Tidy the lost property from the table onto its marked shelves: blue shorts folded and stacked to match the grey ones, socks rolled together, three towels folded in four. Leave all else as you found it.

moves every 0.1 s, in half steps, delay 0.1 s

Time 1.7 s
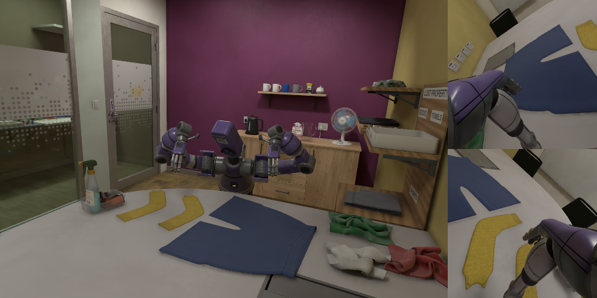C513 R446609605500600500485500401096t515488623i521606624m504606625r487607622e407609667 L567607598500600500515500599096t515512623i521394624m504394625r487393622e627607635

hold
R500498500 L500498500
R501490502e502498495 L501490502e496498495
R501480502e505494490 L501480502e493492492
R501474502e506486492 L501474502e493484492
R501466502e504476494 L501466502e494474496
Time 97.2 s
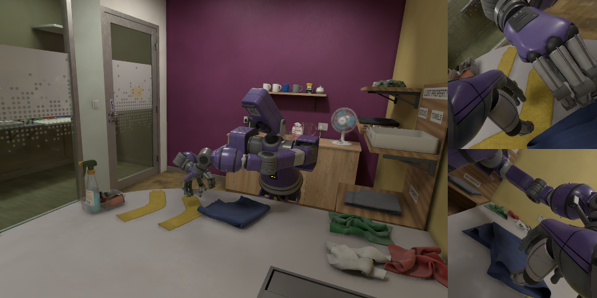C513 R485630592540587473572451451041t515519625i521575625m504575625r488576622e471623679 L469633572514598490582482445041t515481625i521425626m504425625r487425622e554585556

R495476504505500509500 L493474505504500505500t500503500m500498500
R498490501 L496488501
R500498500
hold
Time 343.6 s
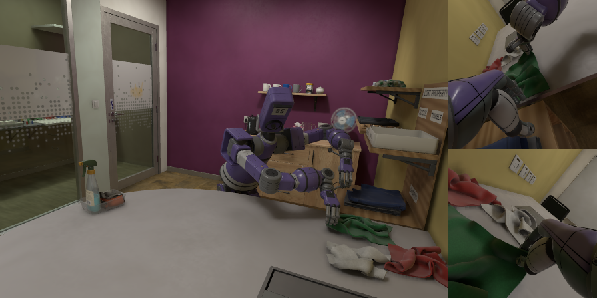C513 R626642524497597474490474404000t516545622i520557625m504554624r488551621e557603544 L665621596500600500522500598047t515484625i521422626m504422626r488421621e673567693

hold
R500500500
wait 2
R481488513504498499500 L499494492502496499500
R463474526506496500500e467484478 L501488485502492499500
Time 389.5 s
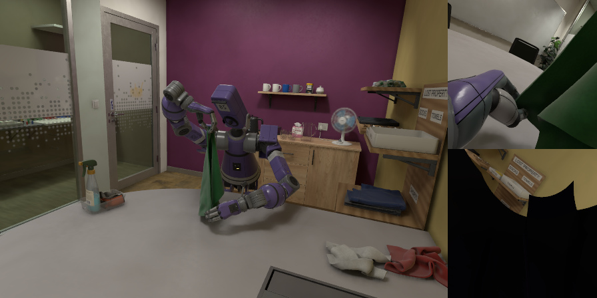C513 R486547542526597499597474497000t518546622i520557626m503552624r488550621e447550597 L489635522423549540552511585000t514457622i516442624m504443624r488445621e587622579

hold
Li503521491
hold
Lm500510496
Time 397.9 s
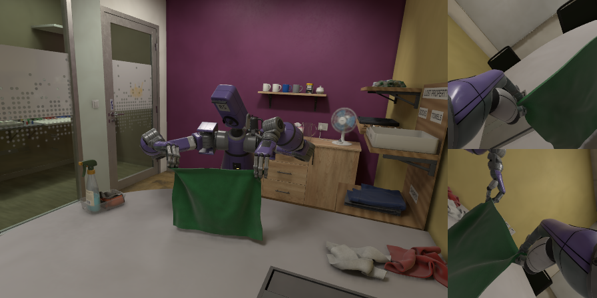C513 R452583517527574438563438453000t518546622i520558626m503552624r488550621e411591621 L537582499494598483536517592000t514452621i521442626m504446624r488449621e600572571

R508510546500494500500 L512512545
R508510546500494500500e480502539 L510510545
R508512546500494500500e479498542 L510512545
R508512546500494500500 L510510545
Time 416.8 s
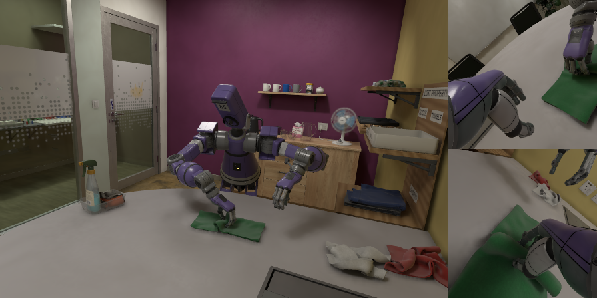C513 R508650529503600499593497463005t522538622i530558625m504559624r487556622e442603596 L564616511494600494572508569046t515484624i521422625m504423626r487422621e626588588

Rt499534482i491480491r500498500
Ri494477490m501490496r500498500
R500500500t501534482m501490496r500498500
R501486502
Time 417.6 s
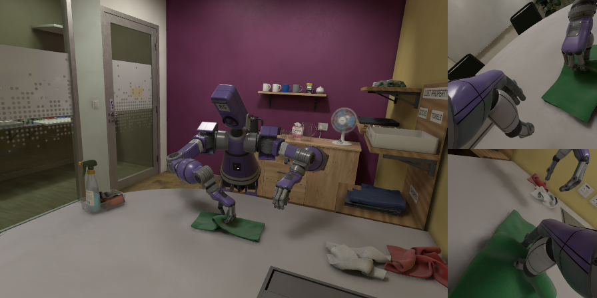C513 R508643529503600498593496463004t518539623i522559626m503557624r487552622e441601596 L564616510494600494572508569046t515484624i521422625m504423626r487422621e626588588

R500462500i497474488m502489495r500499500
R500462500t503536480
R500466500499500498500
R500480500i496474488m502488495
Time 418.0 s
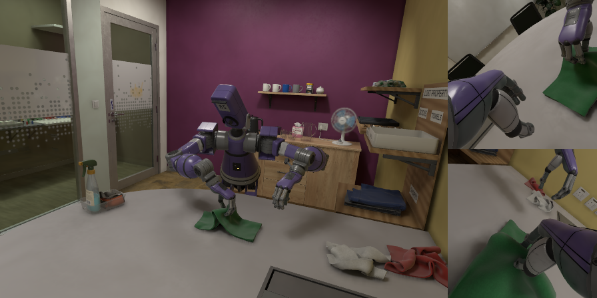C513 R509635529504600498593495463004t519539623i523559626m503557624r487551622e440598596 L564616510494600494572508569046t515484624i521422625m504423626r487422621e626588588

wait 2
Rr500499500
Ri497473488
R500502500
R500512500501500502500e500498500
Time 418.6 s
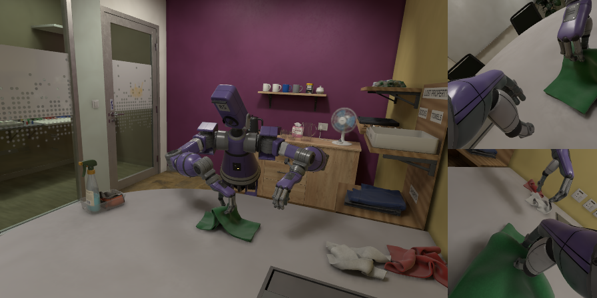C513 R509634529505600498593494463004t519539623i522559626m504556625r487551622e440597596 L564616510494600494572508569046t515484624i521422625m504423626r487422621e626588588

R500524500501500504500t502537480e502502499
R500530500e504508499 Le503494503
R500532500501500504500
R500520500t501530485i499478490m500491496r500501500
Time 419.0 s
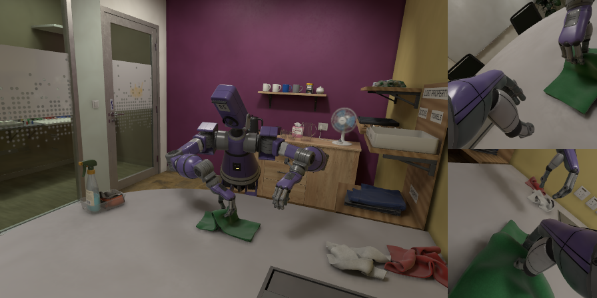C513 R508638529503600499593496463003t518539624i520559627m504556625r487550622e441598596 L564616510494600494572508569046t515484624i521422625m504423626r487422621e626587588

R500508500t498513495i500489495m500497498r500505500
R500502500t497498500i501499498m500503500r500508500
R500502500t497495501i501500499m500503500r500508500
Rt496495501m500502500
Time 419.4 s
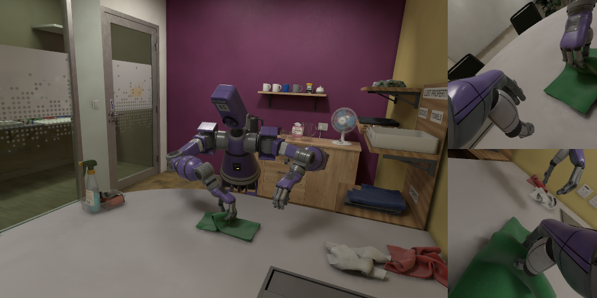C513 R509641529502600499593497463007t518538624i521561626m504558625r487555622e441598596 L564616510494600494572508569046t515484624i521422625m504423626r487422621e626587588

Rt496496500i500499499m500502500r500504500
Rt497496500i500501500m500503500r500504500
Rt498497499i500501499
Ri500501500m500501500
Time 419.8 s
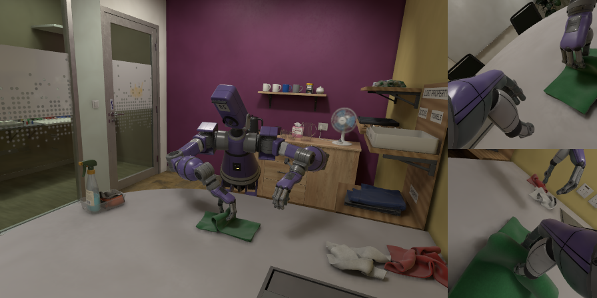C513 R509641529502600499593498463015t514531625i521561625m504562625r487561622e441599596 L564616510494600494572508569046t515484624i521422625m504423626r487422621e626587588

Rt500499500i500502500m500501500r500502500
Rt501499500i500503500m500502500r500502500
R500502500i500504500m500503500r500503500
Rt501498500i500504500m500504500r500504500
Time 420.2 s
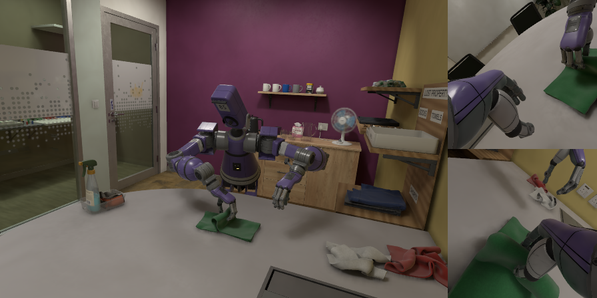C513 R509641529502600499593498463020t514528624i521564625m504564625r487564622e441599596 L564616510494600494572508569046t515484624i521422625m504423626r487422621e626587588

hold
hold
Rt500498500i500502500m500502500r500502500
R500502500t500497500i500503500m500503500r500503500
hold
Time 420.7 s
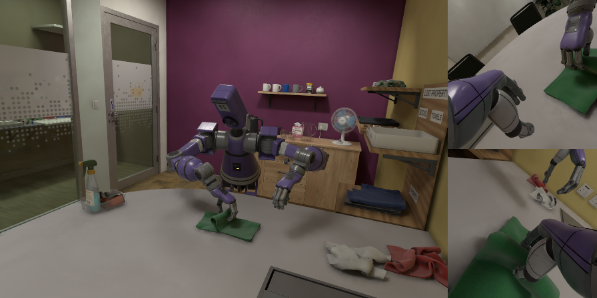C513 R509641529502600499593498463026t515527624i521568625m504568625r487568622e441599596 L564616510494600494572508569046t515484624i521422625m504423626r487422621e626587588

hold
Rt500498500i500502500m500501500r500501500
Rt500497500i500502500m500502500r500502500
Ri500502500
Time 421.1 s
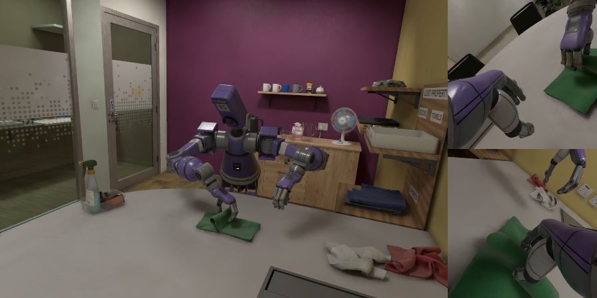C513 R509641529502600499593498463031t515524624i521570625m504570625r487571622e441599596 L564616510494600494572508569046t515484624i521422625m504423626r487422621e626587588

R500502500
Rt501498500i500502500m500502500r500502499
Rt501497500i500503500m500503500r500503499
hold
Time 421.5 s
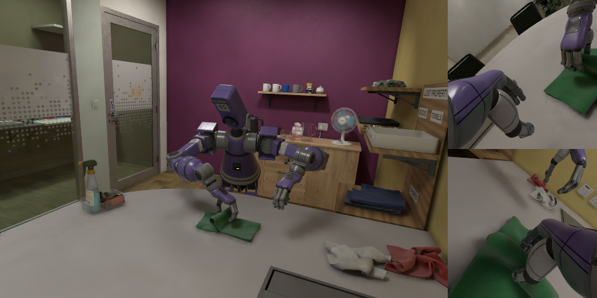C513 R509641529502600499593498463036t515521624i521573625m504572625r487573622e441599596 L564616510494600494572508569046t515484624i521422625m504423626r487422621e626587588

Rt500498500
Rt500498500i500502500m500502500r500502500
R500502500t500497500i500503500m500503500r500503500
hold
hold
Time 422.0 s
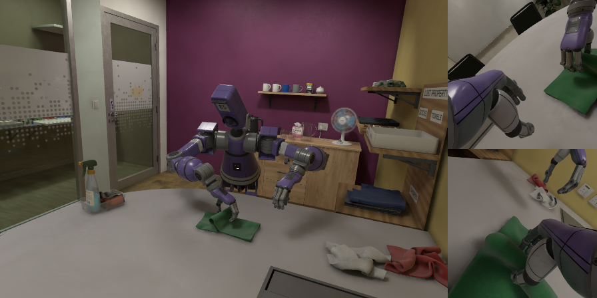C513 R509642529502600499593498463043t515518624i521576625m504576626r487577621e441599596 L564616510494600494572508569046t515484624i521422625m504423626r487422621e626587588

Rt500498500i500501500m500502500r500502500
R500502500t500497500i500503500m500503500r500503500
hold
hold
Rt500498500m500501500r500501500
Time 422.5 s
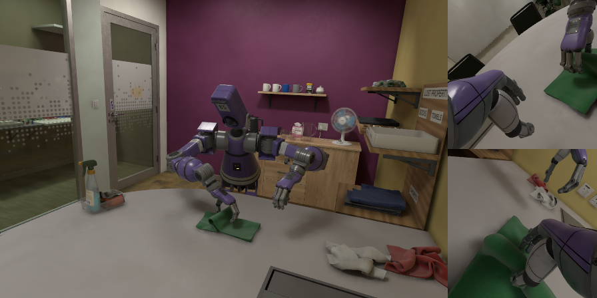C513 R509642529502600499593498463051t515514624i521580625m504580626r487581621e441599596 L564616510494600494572508569046t515484624i521422625m504423626r487422621e626587588

Rt500497500i500502500m500502500r500503500
R500502500
hold
Rt500499500i500502500m500502500
Rt500497500i500503500m500503500r500503500
hold
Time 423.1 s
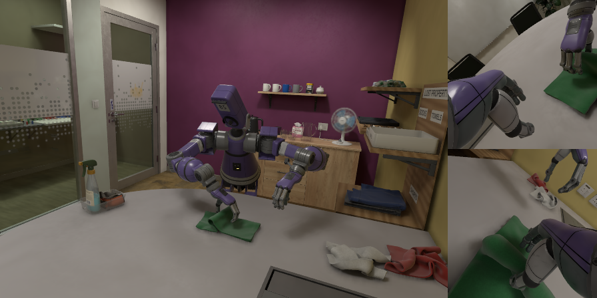C513 R509642529502600499593498463056t515511624i521582625m504583626r487584621e441599596 L564616510494600494572508569046t515484624i521422625m504423626r487422621e626587588

R500502500
hold
hold
hold
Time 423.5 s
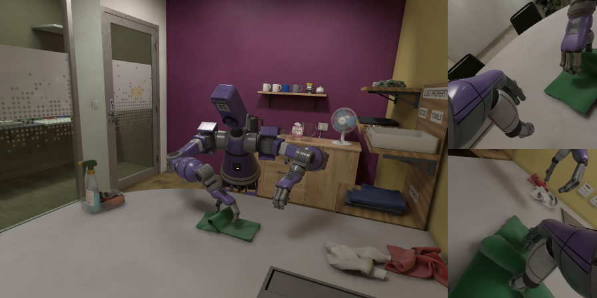C513 R509643529502600499593498463061t515509624i521585625m503585626r487586621e441600596 L564616510494600494572508569046t515484624i521422625m504423626r487422621e626587588

R500502500t500497500i500503500m501503500r501502500
R500504500t500498500i500502500m501502500
R500506500t500495500i499505500m500505500r500504500
R500506500t500498500i499502500m500502500r500502500
R500506500t500495500i500505500m500505500r500505500
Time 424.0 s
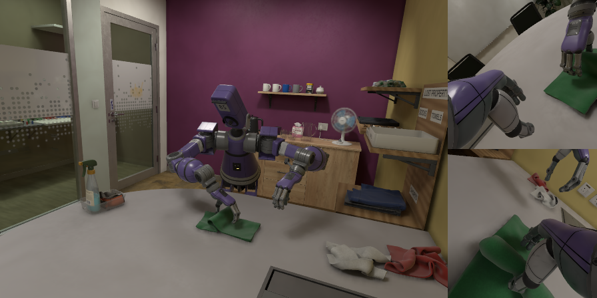C513 R509643529502600499593498463068t515505624i521589625m504589626r488589621e441600596 L564616510494600494572508569046t515484624i521422625m504423626r487422621e626587588

R500506500t500498500i500502500m500502500r500502500
R500506500t500495500i500505500m500505500r500505500
R500506500
R500508500
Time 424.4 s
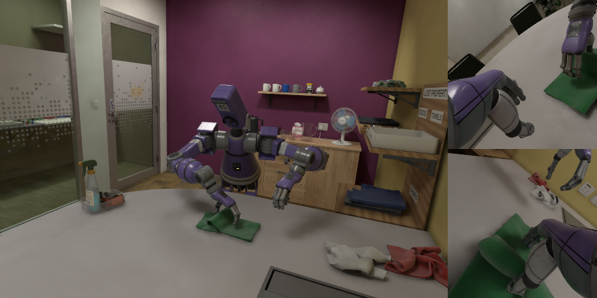C513 R509645529502600499593498463077t515501624i521593625m504593626r488594621e442601596 L564616510494600494572508569046t515484624i521422625m504423626r487422621e626587588

R500510500
R500512500
R500512500
R500512500
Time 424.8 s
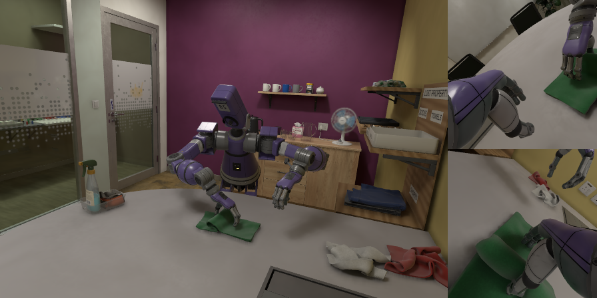C513 R509647529502600499593498463080t515499624i521595625m504595626r488595621e442602596 L564616510494600494572508569046t515484624i521422625m504423626r487422621e626587588

R500510500
R500510500
R500510500
R500508500
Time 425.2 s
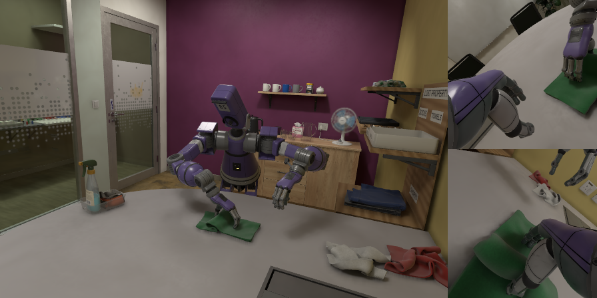C513 R509649529502600499593497463080t515499624i521595625m504595626r488595621e442603596 L564616511494600494572508569046t515484624i521422625m504423626r487422621e626587588

hold
Rt500502500i500498500m500498500r500498500
Rt500506501i500497501m500499500r500494500
Rt500512501i500494501m500497500
Rt501514501i500493501m500496500r500495500
Rt501515500i500492500m500496500
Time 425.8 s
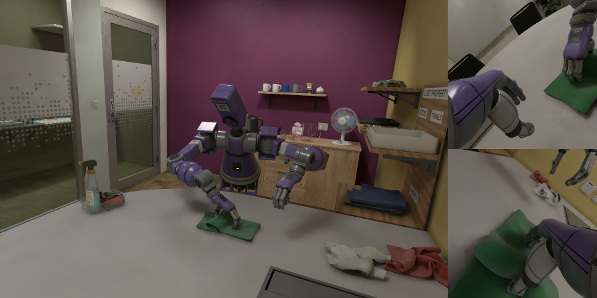C513 R509649529502600499593498463076t515502625i521592626m504593625r488590621e442603596 L564616511494600494572508569046t515484624i521422625m504423626r487422621e626587588

Rt501519499i500489500m500494500r500497500
Ri500490499m500494499r500496500
Rt501509498i500492499m500493499r500493500
Rt500504499i500494499m500493500r500491500
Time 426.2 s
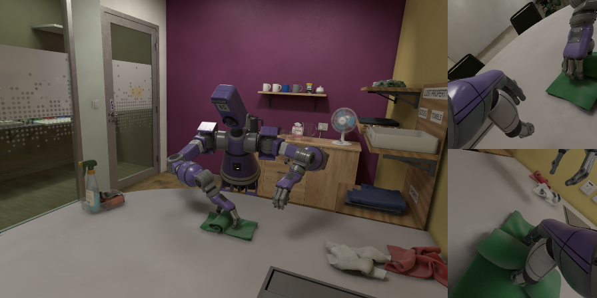C513 R509649529502600499593498463049t515520625i521582626m504587625r488587621e442603596 L564616511494600494572508569046t515484624i521422625m504423626r487422621e626587588

Rt500498500i500499500m500497501r500496501
Rt500490501i500505500m500502501r500503501
Rt500485501i500509500m500505500r500508500
Rt500485500i500509500m500506500
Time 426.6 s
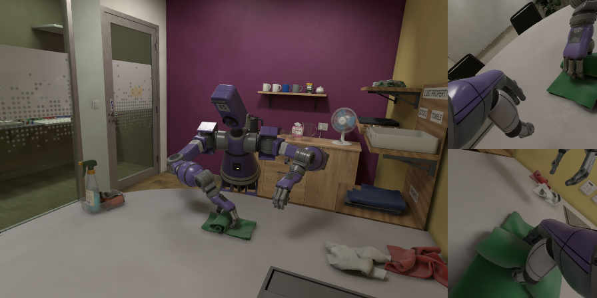C513 R509649529502600499593497463044t515521624i521579625m504582625r488581622e442603596 L564616511494600494572508569046t515484624i521422625m504423626r487422621e626587588

Rt500487500i500506500
Rt500490500i500504500m500503500
Rt500493500
Rt500501500i500499500m500499500r500498500
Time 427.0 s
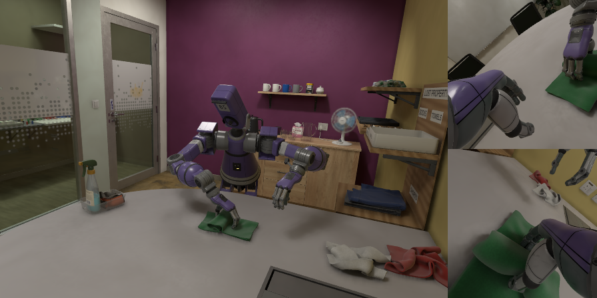C513 R509649529502600499593497463066t515506624i521588625m504587625r488587621e442603596 L564616511494600494572508569046t515484624i521422625m504423626r487422621e626587588

Rt500510500i500495500m500498500r500495500
Rt501522499i500489500m500494500
Rt502532496i500483499m500491499
Rt502528495i500484498m500490499r500495500
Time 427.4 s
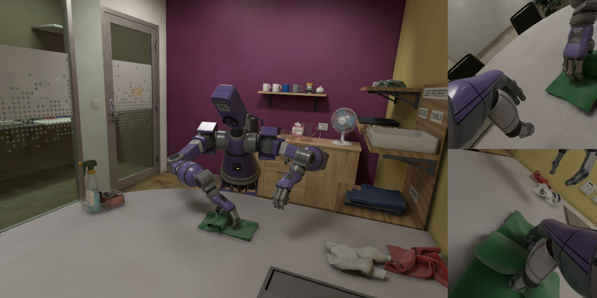C513 R509649529502600499593498463058t515512624i521584625m504586625r488583621e442603596 L564616511494600494572508569046t515484624i521422625m504423626r487422621e626587588

Rt501514497i500489498m500490499r500491500
Rt500503499i500494499m500493500r500490500
Rt499494502i500499501m500498501r500495500
Rt499485503i500506501m500504501r500503500
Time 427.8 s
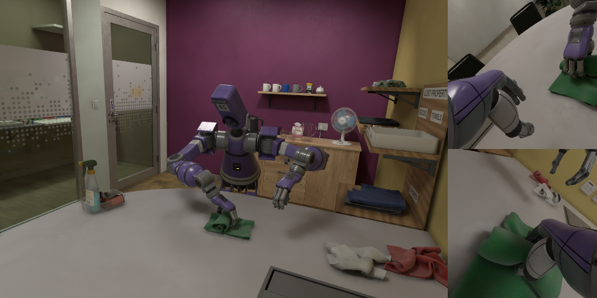C513 R509650529502600499593497463021t517535621i521570624m504573624r488575622e442603596 L564616511494600494572508569046t515484624i521422625m504423626r487422621e626587588

Rt499480503i500511501m500507501r500508500
Rt499482502i500511501m500508501
Rt499485501i500509501m500506501
Rt500489500m500504500
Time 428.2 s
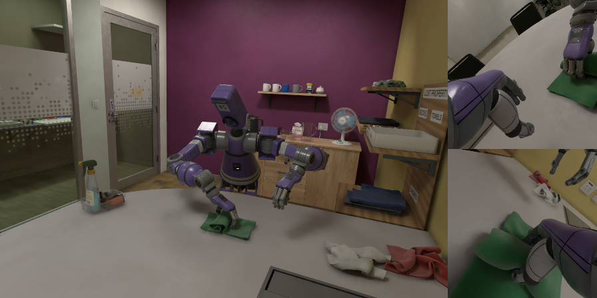C513 R509649529502600499593497463045t515518624i521578625m504579625r488580622e442603596 L564616511494600494572508569046t515484624i521422625m504423626r487422621e626587588

Rt500492500i501504500
Ri501502500
Rt500500501m500501500r500498500
Rt501509500i500497500m500498500r500496500
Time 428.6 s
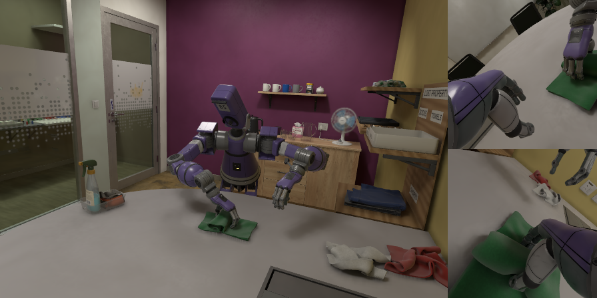C513 R509649529502600499593497463059t515509624i521583626m504583625r488581622e442603596 L564616511494600494572508569046t515484624i521422625m504423626r487422621e626587588

Rt501517499i499492500m500496500
Rt502525496i499487498m500493499
R500504500t501521496i500489498m500493499r500498500
Rt501512498i500492499m500493500r500494500
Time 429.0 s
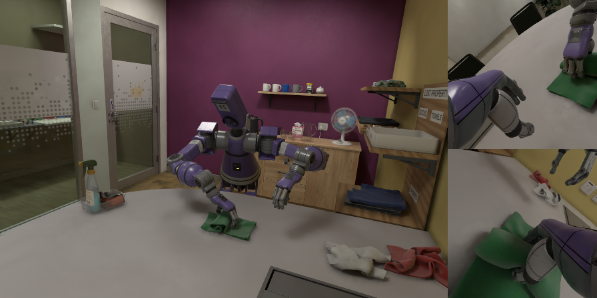C513 R509649529502600499593498463033t516528623i521574625m504577624r488577622e442603596 L564616511494600494572508569046t515484624i521422625m504423626r487422621e626587588

Rt500502500r500493500
Rt500497501i500498500r500496500
Rt499491502i500502500m500501500r500501500
Rt499486503i500506501m500504501r500505500
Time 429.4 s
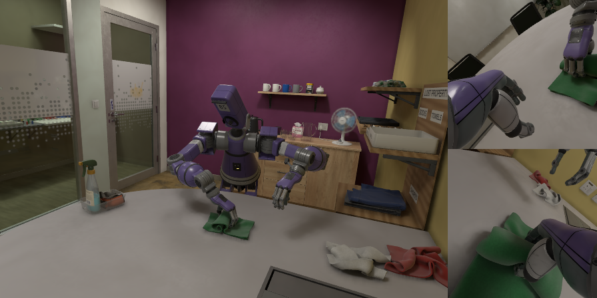C513 R509649529502600499593497463024t516532622i521570624m504573625r488571622e442603596 L564616511494600494572508569046t515484624i521422625m504423626r487422621e626587588

Rt499486502i500506501r500505500
Rt499488501i500506501m500504501
Rt500490500
Ri500503500
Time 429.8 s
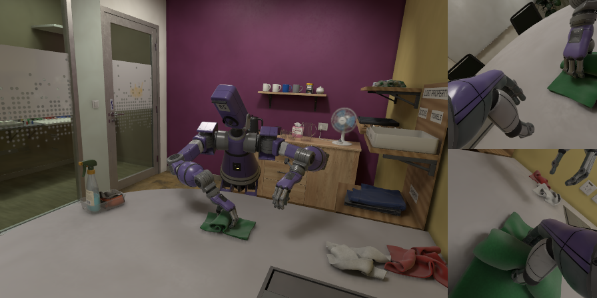C513 R509649529502600499593497463043t515518624i521576625m504576625r488577622e442603596 L564616511494600494572508569046t515484624i521422625m504423626r487422621e626587588

Rt500498500i500501500m499500500r500499500
Rt500505500i500498500m500499500r500495500
Rt501514499i500493499m500497499
Rt502522496i500488498m500494498r500496500
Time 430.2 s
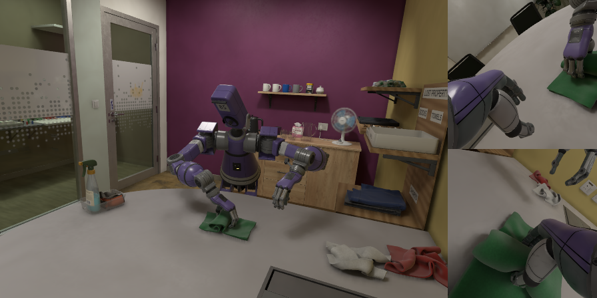C513 R509649529502600499593497463044t515517624i521576625m504577625r488574622e442603596 L564616511494600494572508569046t515484624i521422625m504423626r487422621e626587588

Rt502524494i500487497m500493498r500498500
Rt501518495i500489498m500493499r500496500
Rt500506499i500495499r500495500
Rt500500501i500497500m500497501r500495500
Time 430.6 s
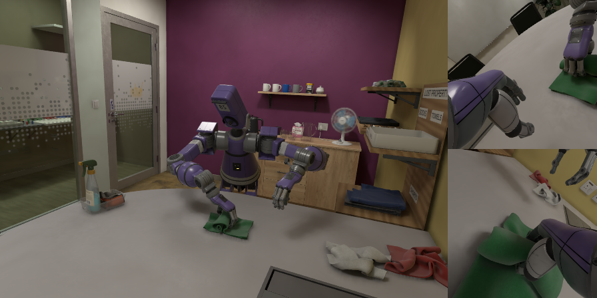C513 R509650529502600499593497463014t516538620i521566623m504569623r488570622e442603596 L564616511494600494572508569046t515484624i521422625m504423626r487422621e626587588

Rt500498501r500496500
Ri500498500r500497500
Rt499499501i500498500m500498500r500497500
Rt500505499i500495500m500497500
Rt500508498i500494499m500496499r500498500
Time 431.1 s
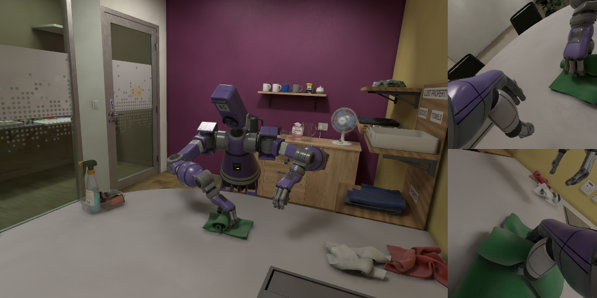C513 R509649529502600499593497463016t516535622i521565624m504567624r488565622e442603596 L564616511494600494572508569046t515484624i521422625m504423626r487422621e626587588

Rt501516494i500489497m500494498r500498500
Rt501517494i499489497m500494499r500497500
Rt502522490i499485495m500493498
Rt502523490i499485495m500493498
Rt503528486i500482493m501491497r500498500
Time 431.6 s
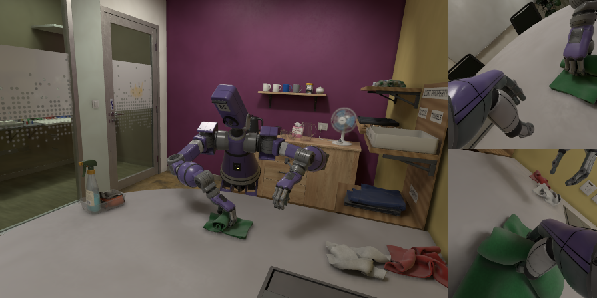C513 R509649529502600499593497463009t516538622i520562624m504563624r488562622e442603596 L564616511494600494572508569046t515484624i521422625m504423626r487422621e626587588

Rt504528486i500481493r500498500
Rt504529485i499480493m501491497r500497500
Rt503530485m500490497
Rt503530484i499479492r500497499
Rt504531484i500478492m500490497r500497499
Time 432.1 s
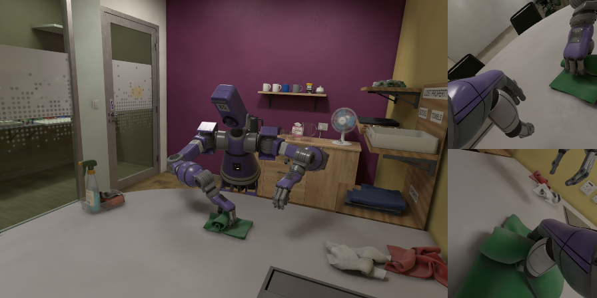C513 R509649529502600499593497463008t516539622i520562624m504561624r487560622e442603596 L564616511494600494572508569046t515484624i521422625m504423626r487422621e626587588

Rm500489496
Ri498478491
Rt504532483i499477491r500497500
Rm501489496
hold
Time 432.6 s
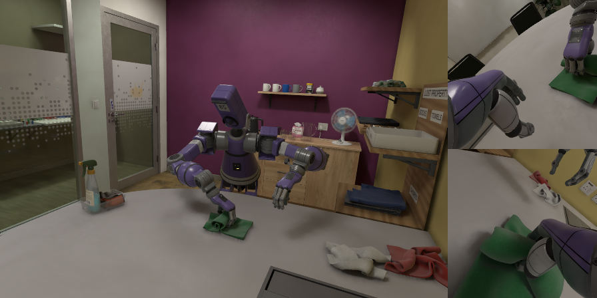C513 R509649529503600499593497463007t516538622i521561625m503560624r487559622e442603596 L564616511494600494572508569046t515484624i521422625m504423626r487422621e626587588

Rt503533482i492480491m501488495r500497499
Rt503534482i491482492
Ri493480491
Ri499478491
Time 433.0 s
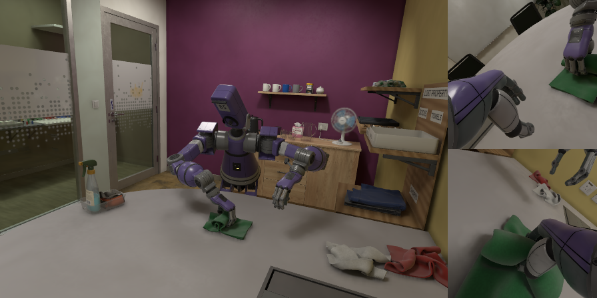C513 R509649529502600499593497463006t514539622i521560625m504561625r487558622e442603596 L564616511494600494572508569046t515484624i521422625m504423626r487422621e626587588

Rr501497499
hold
Rt507533483
R500494500
R500484500
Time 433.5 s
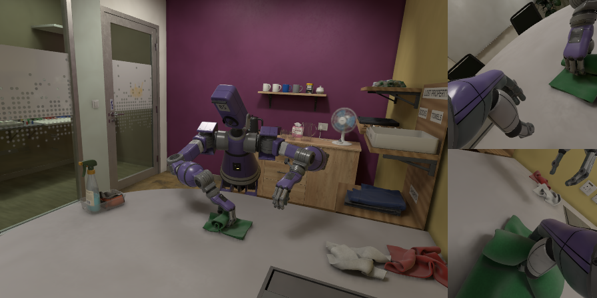C513 R509649529502600499593497463006t512539622i518560625m504561625r487557622e442603596 L564616511494600494572508569046t515484624i521422625m504423626r487422621e626587588

R499476498i502477490
R499472498m501487495
R500470500t507534482
R500472500i492480491r500496499
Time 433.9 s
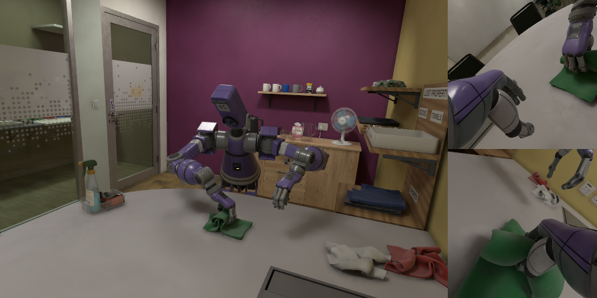C513 R508645529502600499593498463006t516539623i528558625m505561625r488558622e442601596 L564616510494600494572508569046t515484624i521422625m504423626r487422621e626587588

R500464500m500486494e496476495
R500454500
R500448500i500477490
R500450500
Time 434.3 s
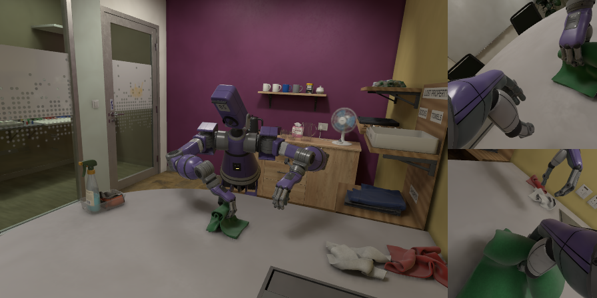C513 R508637529502600499593497463006t511539622i518559625m504561626r487557622e441597595 L564616510494600494572508569046t515484624i521422625m504423626r487422621e626587588

R500450500t509534482
R500448500
R502448499
R500450500
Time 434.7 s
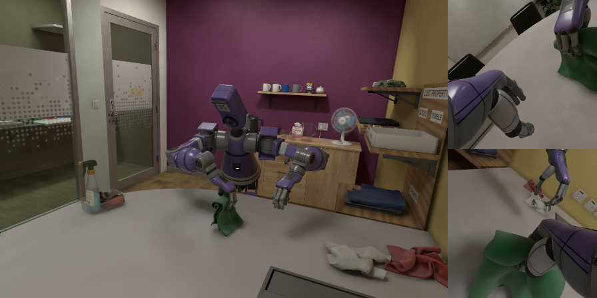C513 R508626529502600499593497463006t511539622i517559625m504561626r487557622e441592594 L564616510494600494572508569046t515484624i521422625m504423626r487422621e626587588

R500450500
R500450500e501468497
R500466500
R500486500
